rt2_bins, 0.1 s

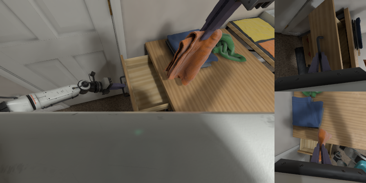R 458 -224 1107, 17 4 -99, -96 -24 -17, 8. L 493 100 697, 37 -71 -60, 16 -59 79, 12. Base. Head 0 63. Camera 134 -1 1322, 45 0 -89, 0 -100 0

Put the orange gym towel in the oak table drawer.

0 128 128 128 128 128 128 245 127 130 128 128 128 128 243 128 128 128 128 128
